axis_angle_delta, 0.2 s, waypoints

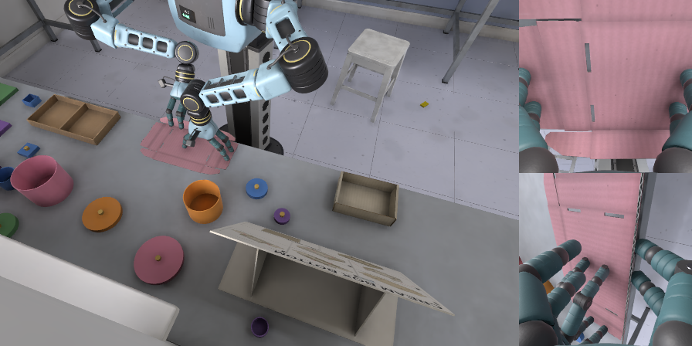R 346 63 44, 55 15 -82, -79 -21 -57, 48, tips 18 -30 131, 19 34 132, -19 34 132, -19 -29 131. L 363 185 7, 0 0 -100, 24 -97 0, 112, tips 19 75 125, 19 -76 125, -19 -75 125, -19 76 125. Base. Camera 790 680 781, -47 -32 -82, -56 83 -1

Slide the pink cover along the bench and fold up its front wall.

right position: 1.7 0.5 0.3; rotation: -0.96 -0.26 0.11 0.1; gripper: 3.3; thumb: 0.0 0.0 0.0; index: 0.0 -0.8 -0.1; middle: 0.0 -0.8 -0.1; ring: 0.0 0.0 0.0
left position: -0.2 0.1 -0.9; rotation: 0.15 0.26 -0.95 0.9; gripper: 9.8; thumb: 0.0 -1.4 0.5; index: 0.0 2.6 0.9; middle: 0.0 2.4 0.8; ring: 0.0 -2.5 0.9
base: 0.0 -0.1 0.0
